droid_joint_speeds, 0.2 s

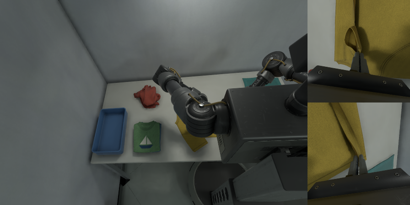R joints 73 -11 -135 109 -82 -56 -42, 398 -64 37, 56 0 -83, 83 0 56, 4. L joints 72 24 -132 134 -75 -66 -65, 321 241 56, 36 0 -93, -93 0 -36, 2. Torso joints 825. Base. Camera -210 346 1074, 55 13 -83, 2 -99 -14

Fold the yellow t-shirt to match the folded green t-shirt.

[-0.01, -0.37, -0.47, -0.08, -0.05, -0.03, 0.59, 0.95, -0.21, -0.09, -0.11, -0.17, -0.04, -0.32, 0.11, 1.00, 0.000, 0.000, 0.000, 0.00]
